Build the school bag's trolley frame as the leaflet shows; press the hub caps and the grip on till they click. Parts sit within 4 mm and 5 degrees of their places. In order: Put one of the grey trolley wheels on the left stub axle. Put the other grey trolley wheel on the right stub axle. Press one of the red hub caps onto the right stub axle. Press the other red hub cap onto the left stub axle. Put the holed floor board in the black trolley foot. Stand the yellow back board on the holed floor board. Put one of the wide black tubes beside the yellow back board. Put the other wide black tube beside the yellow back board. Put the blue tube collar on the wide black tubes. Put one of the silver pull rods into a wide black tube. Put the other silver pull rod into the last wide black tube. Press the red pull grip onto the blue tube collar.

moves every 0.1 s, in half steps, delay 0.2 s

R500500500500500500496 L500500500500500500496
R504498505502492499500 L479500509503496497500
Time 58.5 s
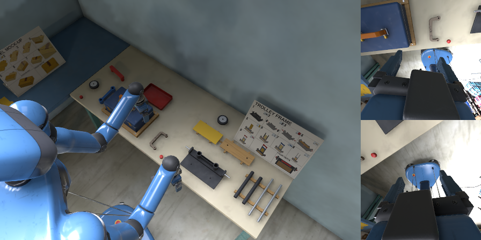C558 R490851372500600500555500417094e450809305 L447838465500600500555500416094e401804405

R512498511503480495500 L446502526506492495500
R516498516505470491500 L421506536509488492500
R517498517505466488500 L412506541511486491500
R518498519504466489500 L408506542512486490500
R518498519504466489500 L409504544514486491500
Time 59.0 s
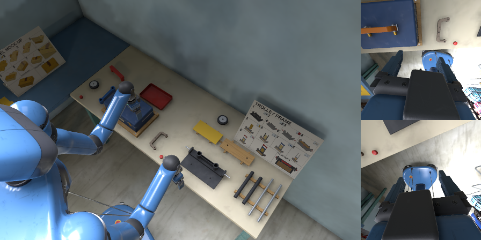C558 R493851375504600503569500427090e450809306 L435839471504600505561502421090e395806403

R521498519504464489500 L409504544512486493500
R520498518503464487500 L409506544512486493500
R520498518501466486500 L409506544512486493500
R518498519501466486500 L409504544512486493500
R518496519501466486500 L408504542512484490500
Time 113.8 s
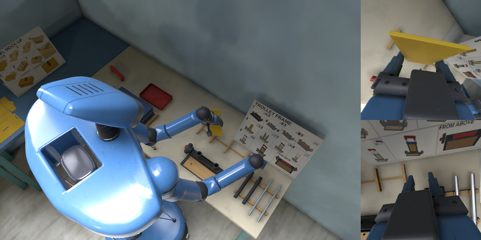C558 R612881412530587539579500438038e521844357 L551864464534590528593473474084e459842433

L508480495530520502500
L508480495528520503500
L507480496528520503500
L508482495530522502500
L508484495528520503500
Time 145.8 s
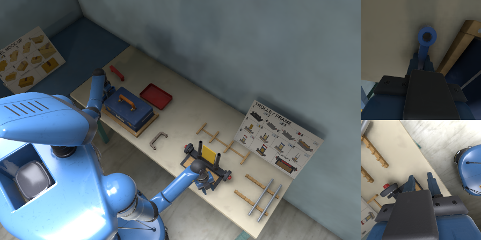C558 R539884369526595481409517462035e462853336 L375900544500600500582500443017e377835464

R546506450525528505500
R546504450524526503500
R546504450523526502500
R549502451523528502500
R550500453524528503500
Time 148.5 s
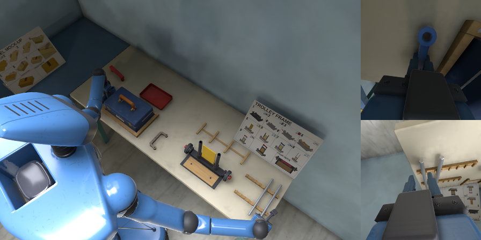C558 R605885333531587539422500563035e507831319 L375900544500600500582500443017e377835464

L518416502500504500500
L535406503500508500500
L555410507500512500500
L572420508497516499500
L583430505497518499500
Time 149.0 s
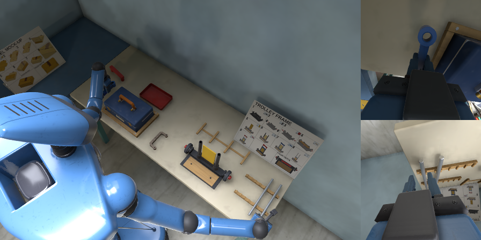C558 R605885333531587539422500563035e507832319 L379883545500600501581501441017e379835465

L588438507500520500500
L594446508504520499500
R500498500 L598452507506520498500
L599458504506522498500
L600460503508522497500
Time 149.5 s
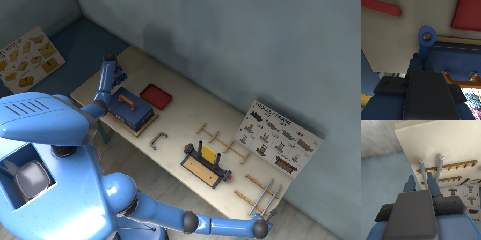C558 R605885333531587539422500563035e507832319 L402865547500600502569501428017e389829471

L602464495505520497500
L602466488503520498500
L603468482503522498500
L603470478503522498500
L601472472503520498500
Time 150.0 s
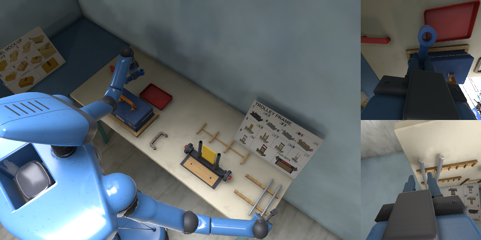C558 R605885333531587539422500563035e507831319 L430854547502600507554504416017e403823473

L599472466503520498500
L596474461502522499500
L596476456502522499500
L594480450502520499500
L592480447500520500500
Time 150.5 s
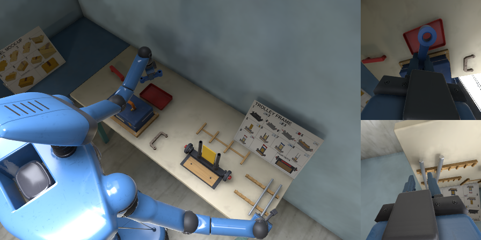C558 R605885333531587539422500563035e507831319 L458847539505599509535506407017e417818471

L590480443500520500500
L587480440499522498500
L583482433499522498500
L581484430500520500500
L579484427500520500500
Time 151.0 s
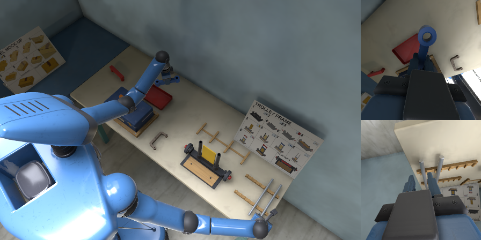C558 R605885333531587539422500563035e507831319 L484842524507599508516507401017e430813465

L575486424500520500500
L573486421500520500500
L569488416498522501500
L565490414498522501500
L560488413498520501500
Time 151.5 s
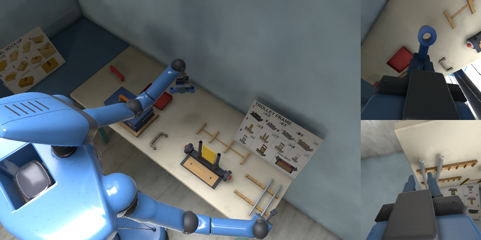C558 R605885333531587539422500563035e507831319 L506838504508599507496507400017e442809456

L555490409498520501500
L553492405498520501500
L549492403498520501500
L545492401499520503500
L539496400499520503500
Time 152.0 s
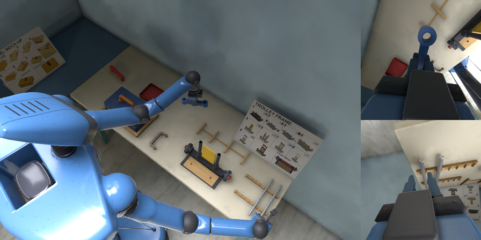C558 R605885333531587539422500563035e507831319 L523835480507600504476505403017e451805444

L537498399499522503500
L531498398499522503500
L527500396498520504500
L521506393498520504500
L516508394498520504500
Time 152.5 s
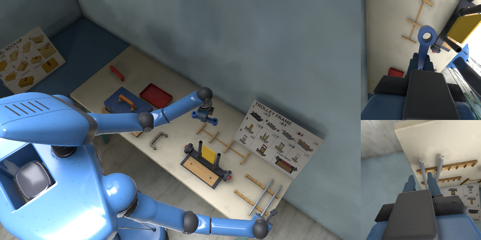C558 R605885333531587539422500563035e507831319 L534834452505600502457504410017e458802430

L510514395498520504500
L506520400499518503500
L504530423499514503500
L506534451498510501500
L502522477
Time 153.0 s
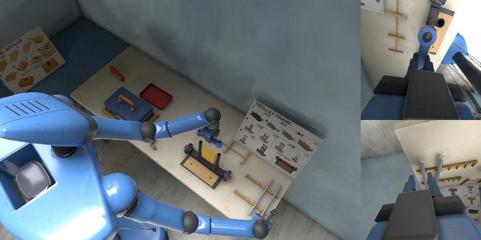C558 R605885333531587539422500563035e507831319 L539838423501600501441501419017e461801416

L499506496500502500500
hold
hold
hold
hold
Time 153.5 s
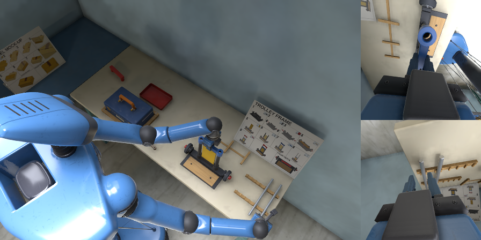C558 R605885333531587539422500563035e507831319 L540843416500600500437500422017e461801412

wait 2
L498508501
L498516501499498498500
L498520501
L500518500
L500512500
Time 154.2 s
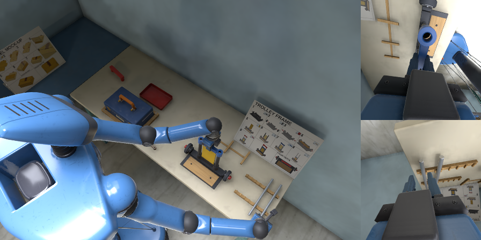C558 R605885333531587539422500563035e507831319 L539845416500600500437500422017e461802412

hold
hold
hold
L497504499
L499510498
L500512500
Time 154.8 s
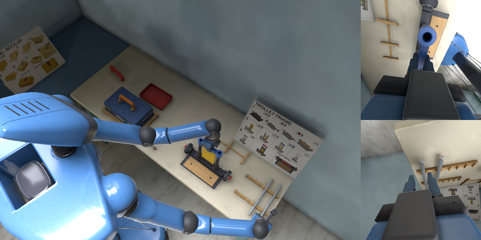C558 R605885333531587539422500563035e507831319 L540848416501600500438500422017e460803412

L500508500500500500511
L498504501
hold
hold
hold
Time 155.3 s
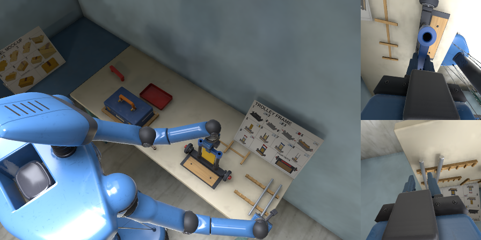C558 R605885333531587539422500563035e507831319 L540850416501600500438500422025e460804412

hold
R500526507 L500468500
R502550513 L499438503
R503550515502502499500 L501426516499500491500
R503540512 L500432533497498485500
R501526509 L488462558496496479500
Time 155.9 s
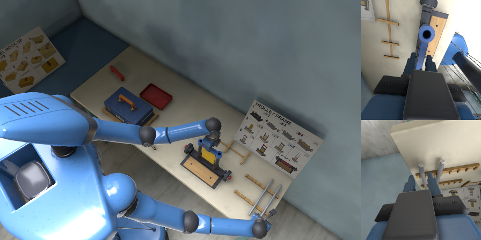C558 R605891335531587539422500563035e508831319 L539843417501600500438501422028e461802413

R501514504500500500466 L473494575494496473500
R499508503 L454514579494496473500
L441518575497496473500
L433518566498496472500
L428516557500496471500
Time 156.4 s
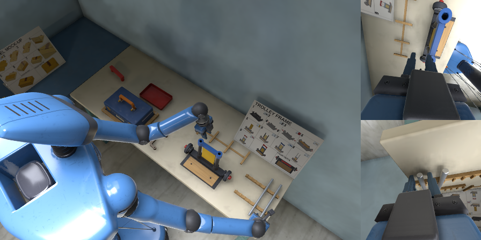C558 R606898337532586539423499563028e510829320 L534836432522597496441511420028e452816422

L423512551503498472500
L419506544506498472500
L413502536507496474500
L409498526508496476500
L413494517506498477500
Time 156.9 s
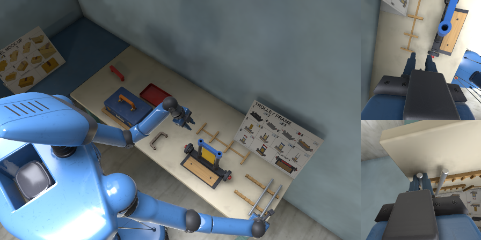C558 R606898337532586539423499563013e510829320 L513839448548587499449528419028e427838426

L423492510506498480500
L454496506505498489500
hold
L501500502500500500500
hold
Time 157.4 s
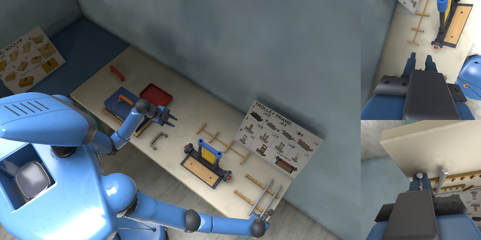C558 R606898337532586539423500564013e510829320 L492838452564576506458542420028e405850422

L500500500
hold
hold
hold
hold
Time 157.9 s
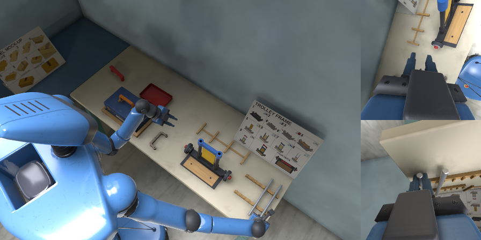C558 R606898337532586539423499564013e510829320 L492838452564576506458542420028e405850422

R497472499499498498500
R494442502496498498500
R484424513489490495500
R476416525481482493500
R470416531476478492500
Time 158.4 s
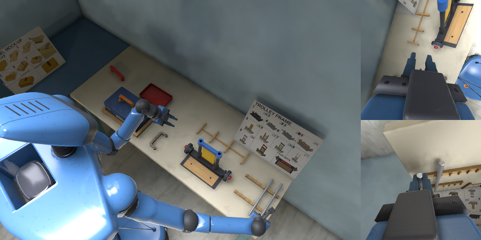C558 R605890337532587537422502562013e507832320 L493838452564576506458542420028e405850422

R470422534476476492500
R471428536476476492500
R473428535475476490500
R473430535473476492500
R471432536473476492500
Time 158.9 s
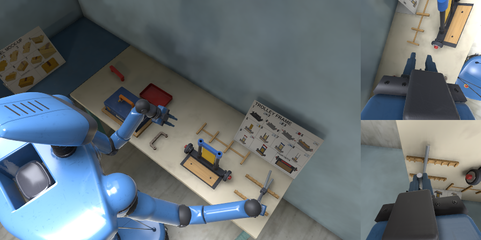C558 R597868346533591524412521542013e501837327 L492838452564576506458542420028e405850422

R471432536475476490500
R471434536476476492500
R474436536476476492500
R475436535473474492500
R474436536473474492500
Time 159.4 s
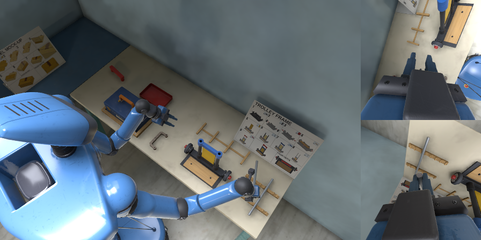C558 R589850355538592509408537514013e499837335 L492838452564576506458542420028e405850422

R477436537476476489500
R484434537477478487500
R488434537477478484500
R491436537476478482500
R493436536476478482500
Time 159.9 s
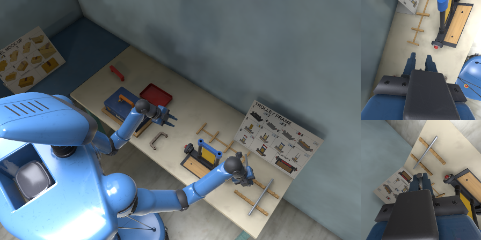C558 R583832365548588497413547482013e500835344 L492838452564576506458542420028e405850422

R491434537477478484500
R486436538477478484500
R484436537475480483500
R483438535474480486500
R480438535475480488500
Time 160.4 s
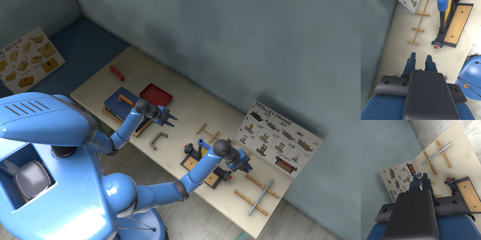C558 R580814375563577490429553454013e500832355 L492838452564576506458542420028e405850422

R477440537472480487500
R474442536471480488500
R471442536472480490500
R467446536471480493500
R465450538471480493500
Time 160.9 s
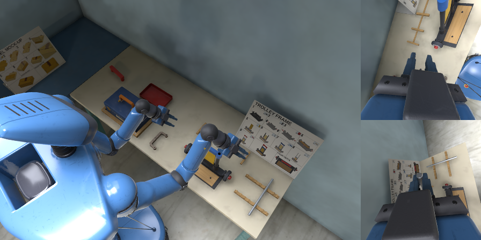C558 R573798385574565485446545428013e497828366 L492838452564576506458542420028e405850422

R463452539472480494500
R463454539471480495500
R460460538470480498500
R459466539470480498500
R457474540473478499500
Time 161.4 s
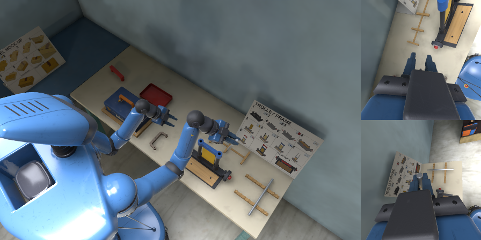C558 R563785396581556483464524410013e492823377 L492838452564576506458542420028e405850422

R460486538474478500500
R471502529477484498500
R483516521486488497500
R492514510493494497500
hold
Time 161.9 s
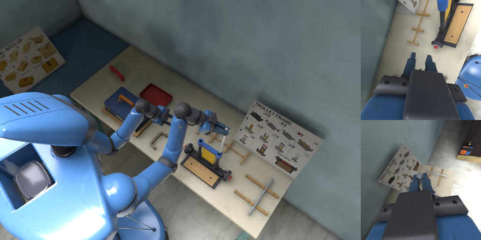C558 R553781405585551485482501402013e485822384 L492838452564576506458542420028e405850422

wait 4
R500500500
hold
hold
hold
R500506500501498502500
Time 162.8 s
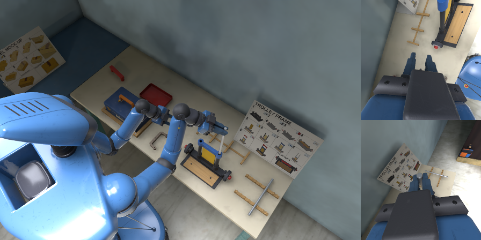C558 R553783406586550485483500401013e483824383 L492838452564576506458542420028e405850422

R502514499
R502518499
R500518500
R500518500
R500518500
hold
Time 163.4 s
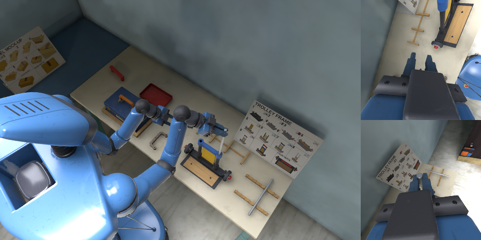C558 R553786406585550486484500401013e482826381 L492838452564576506458542420028e405850422

hold
hold
R499520498
R499544498
R500560500
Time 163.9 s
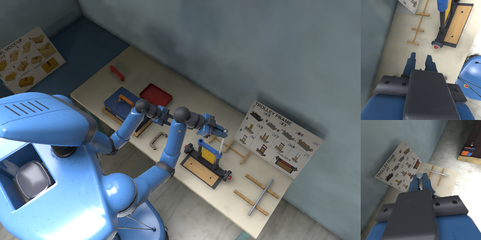C558 R553789406585550486484500401013e481828380 L492838452564576506458542420028e405850422

R498568501
R498572501
R500574500
R500574500
R499572498
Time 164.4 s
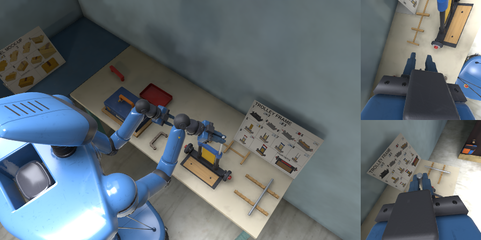C558 R553805406585550486484500401013e476837371 L492838452564576506458542420028e405850422

R497574499
R498572501
R500564500
R500556500
R500538500
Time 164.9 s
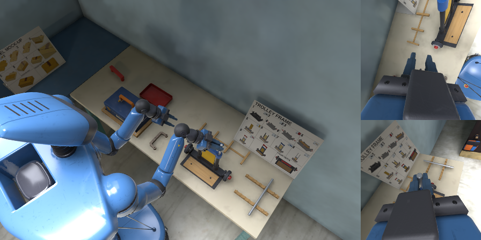C558 R553826406585550486484500401013e469844360 L492838452564576506458542420028e405850422

R498522501500500500510
R497508499
R500502500
R500500500
hold
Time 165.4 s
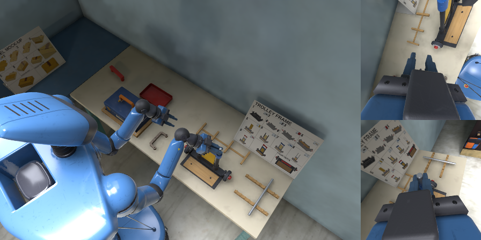C558 R553835406585550486484500401018e466847356 L492838452564576506458542420028e405850422

hold
R469482504
R440466504500502500512
R432474480507508503500
R439494451513516506500
R464510438519522507500
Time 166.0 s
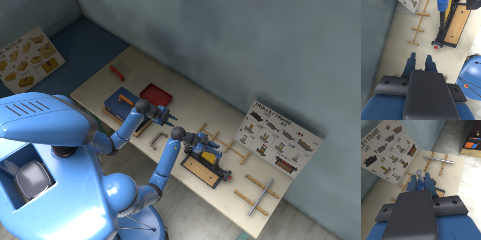C558 R546832407585550486484500401023e465847357 L493838452564576506458542420028e405850422

R487520437523528509500
R504526440523530509500
R510528446523530509500
R513526451523530509500 L500500500
R514526452523528509500
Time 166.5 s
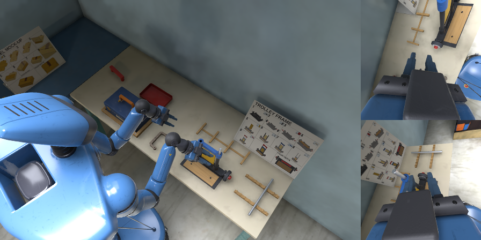C558 R538835392578559479463516408035e462850350 L492838452564576506458542420028e405850422

R517528453524528508500
R519528452524528508500
R521528455523528509500
R523528459523528509500
R526528459523530509500
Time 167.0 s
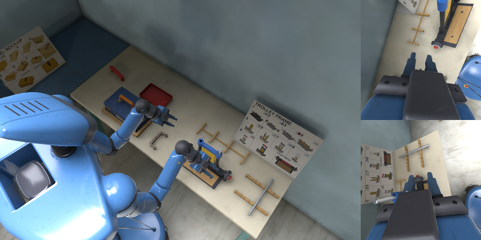C558 R543842378565571474438530428035e465850346 L492838452564576506458542420028e405850422

R526528459523528509500
R526528459524528508500
R527530461524528508500
R528530462523528509500
R528530462523528509500
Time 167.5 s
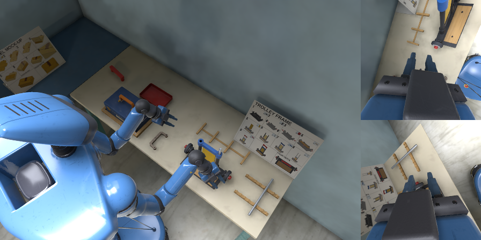C558 R550851367551582475419537455035e470850342 L492838452564576506458542420028e405850422

R529528464524528508500
R532528465524528508500
R533530466523528509500
R534530468523528509500
R537530469523528506500
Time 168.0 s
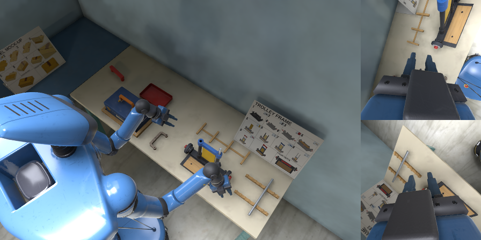C558 R559859357537591483407536488035e476849338 L492838452564576506458542420028e405850422

R537532469523528506500
R538532470523528509500
R539530472523528509500
R543530474524528508500
R544534476524528508500
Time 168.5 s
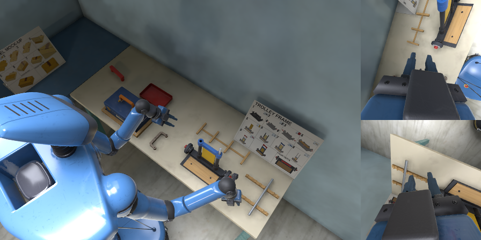C558 R569868348526596495406526521035e484846334 L492838452564576506458542420028e405850422

R548534478523528506500
R552534480523528506500
R558538486522528507500
R563540494522526507500
R559534506515518505500
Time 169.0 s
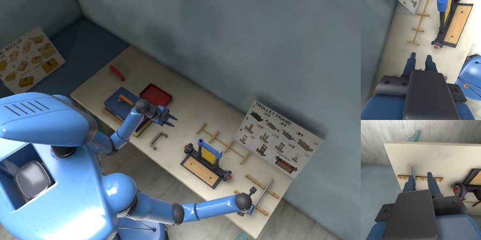C558 R582878342518598511414511550035e495841329 L492838452564576506458542420028e405850422

R545524514508510502500
R522512512
R506502506
hold
hold
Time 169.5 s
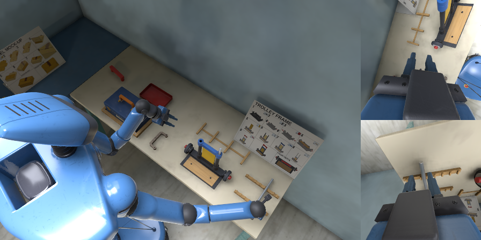C558 R595886343516597520422499563035e506833328 L493838452564576506458542420028e405850422

hold
hold
hold
hold
hold
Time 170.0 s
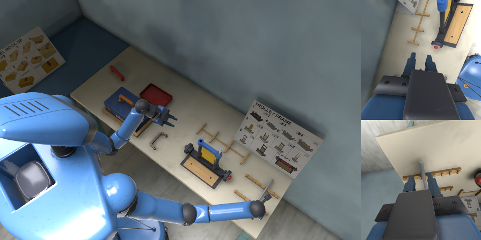C558 R595886344516597520422500563035e506833328 L493838452564576506458542420028e405850422

hold
R500500500
R503500501
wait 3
R498526504
R497552507502502499500
